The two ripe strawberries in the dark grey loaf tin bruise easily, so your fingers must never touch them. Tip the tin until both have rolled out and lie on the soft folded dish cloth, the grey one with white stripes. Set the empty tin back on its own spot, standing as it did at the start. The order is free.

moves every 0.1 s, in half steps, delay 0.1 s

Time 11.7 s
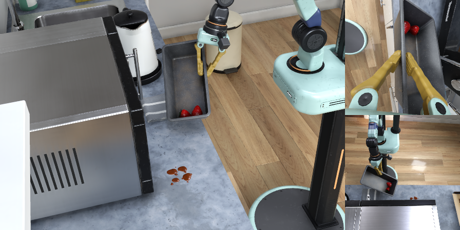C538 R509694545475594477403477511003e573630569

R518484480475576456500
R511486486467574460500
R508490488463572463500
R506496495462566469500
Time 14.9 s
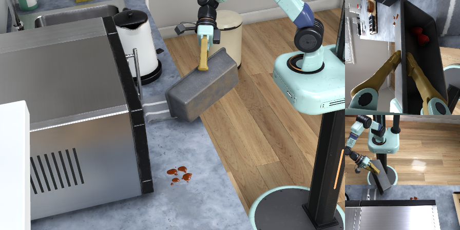C538 R508694549488557419505582557003e559638583

R495496507491502495500
R495496507492502494500
R494496508492504494500
R495496509491504495500
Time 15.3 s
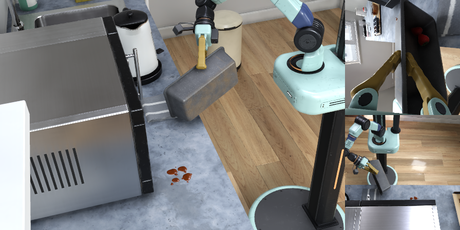C538 R507694551489553416508585552003e557640585

R496496508491502495500
R495496507491502495500
R495496507493502495500
R496496508493502495500
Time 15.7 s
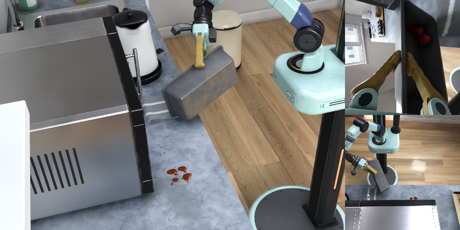C538 R505694552489548413513587547003e555643587

R496498508491502495500
R494498508491502495500
R494498508491502495500
R494496508492502494500
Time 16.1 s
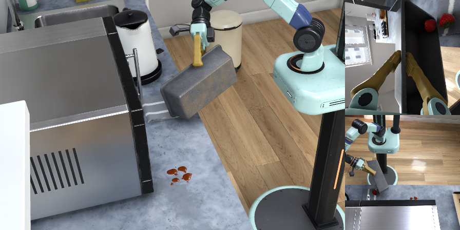C538 R504693554490544411517589542003e553645589

R496496508492502494500
R496498508492502494500
R496498508491504495500
R495500507491504495500
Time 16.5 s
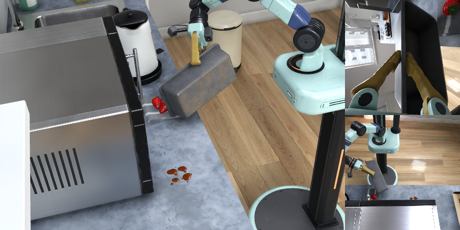C538 R503693555491540409521590537003e551648591

R495498507492502496500
R495498509492502494500
R495498509492502494500
R495500509491502495500
